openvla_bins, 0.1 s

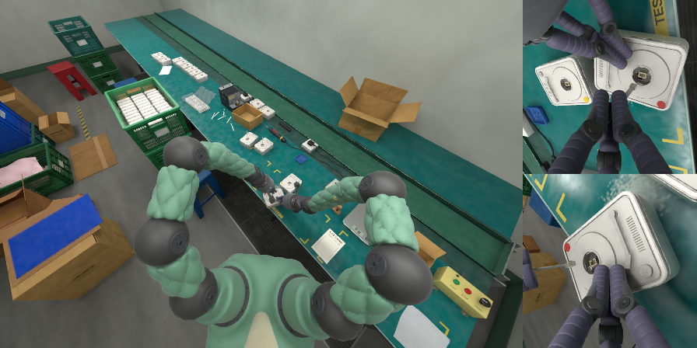R 95 139 986, -50 0 87, 86 -11 49, 2. L 66 91 944, 44 38 81, -57 82 -7, 4. Camera 1709, 0 -56 -83

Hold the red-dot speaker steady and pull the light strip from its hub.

128 128 128 128 128 128 0 128 128 128 128 128 128 0
